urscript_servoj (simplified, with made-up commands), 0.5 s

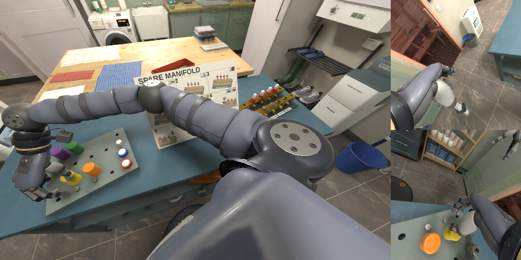R joints 83 -3 -85 62 114 -73 -64, 480 161 94, 0 0 -100, -55 84 0, 25, tips 15 27 124, 24 67 125, 6 67 125, -10 40 66, -21 39 60. L joints 58 134 -56 123 96 -53 30, 297 558 239, 0 0 -100, -88 -48 0, 96, tips 15 12 123, 21 -106 124, 4 -106 125, -12 -107 122, -28 -104 102. Torso joints 681. Base. Head -45 52. Camera 103 -53 525, 43 -43 -79, -71 -70 0
right: servoj([1.4514, -0.0497, -1.4829, 1.0762, 1.9910, -1.2785, -1.1102])
right: rq_move(187)
right: set_thumb([0.015, 0.027, 0.124])
right: set_index([0.024, 0.067, 0.125])
right: set_middle([0.006, 0.067, 0.125])
right: set_ring([-0.010, 0.040, 0.066])
right: set_little([-0.021, 0.039, 0.060])
left: servoj([1.0114, 2.3416, -0.9740, 2.1487, 1.6696, -0.9222, 0.5276])
left: rq_move(0)
left: set_thumb([0.015, 0.012, 0.123])
left: set_index([0.021, -0.106, 0.124])
left: set_middle([0.004, -0.106, 0.125])
left: set_ring([-0.012, -0.107, 0.122])
left: set_little([-0.028, -0.104, 0.102])
set_torso([0.681])
set_base([0.000, 0.000, 0.0000])
set_head([-0.7908, 0.9157])

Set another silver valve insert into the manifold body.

right: servoj([1.4169, -0.0462, -1.4954, 1.0786, 1.9639, -1.2463, -1.1082])
right: set_index([0.024, 0.068, 0.125])
right: set_middle([0.005, 0.067, 0.125])
set_base([0.000, 0.000, -0.0001])
